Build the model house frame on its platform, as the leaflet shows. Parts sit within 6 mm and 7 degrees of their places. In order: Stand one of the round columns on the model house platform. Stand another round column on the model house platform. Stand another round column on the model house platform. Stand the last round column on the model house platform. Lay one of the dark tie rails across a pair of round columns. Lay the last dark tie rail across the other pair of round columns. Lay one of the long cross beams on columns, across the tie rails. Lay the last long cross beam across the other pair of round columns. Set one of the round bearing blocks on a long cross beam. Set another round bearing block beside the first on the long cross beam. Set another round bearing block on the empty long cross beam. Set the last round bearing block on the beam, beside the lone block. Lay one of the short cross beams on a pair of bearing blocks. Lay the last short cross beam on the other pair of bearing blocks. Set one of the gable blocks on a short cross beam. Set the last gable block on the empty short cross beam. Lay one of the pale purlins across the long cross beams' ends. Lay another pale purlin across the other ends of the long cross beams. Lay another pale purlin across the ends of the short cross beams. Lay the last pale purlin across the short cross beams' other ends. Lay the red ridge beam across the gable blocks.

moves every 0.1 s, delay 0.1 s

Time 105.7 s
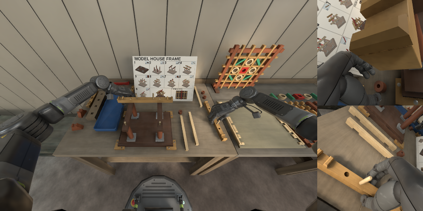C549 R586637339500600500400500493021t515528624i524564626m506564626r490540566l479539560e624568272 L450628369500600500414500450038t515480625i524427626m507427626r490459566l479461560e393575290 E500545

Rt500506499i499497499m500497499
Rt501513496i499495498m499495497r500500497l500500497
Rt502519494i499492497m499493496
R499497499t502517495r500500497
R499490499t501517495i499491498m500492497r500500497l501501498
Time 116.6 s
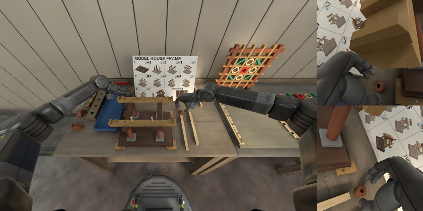C549 R536628356500600500429500571038t515520624i524573626m507573626r490540566l479539559e611559290 L450628368500600500414500450038t515480625i524427626m507427626r490459566l479461560e394575289 E500545

R500499499
hold
R500500499
R500507499
R499514499500500499500
R499518499
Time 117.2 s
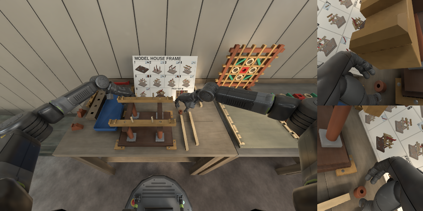C549 R536628356500600500429500571038t515520624i524573626m507573626r490540566l479539559e611560290 L450628368500600500414500450038t515480625i524427626m507427626r490459566l479461560e394575290 E500545

R500517499
R500514499
R500509499
hold
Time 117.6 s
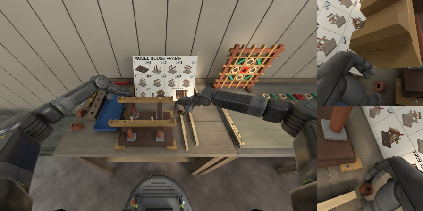C549 R536635356501600500429501571038t515520624i524573626m507573626r490540566l479539559e609563290 L450628368500600500414500450038t515480625i524427626m507427626r490459566l479461560e394575289 E500545

hold
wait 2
Rt500503500i500496500m500496500
Rt500505500i500494500m500494500
Rt500505500i500493500
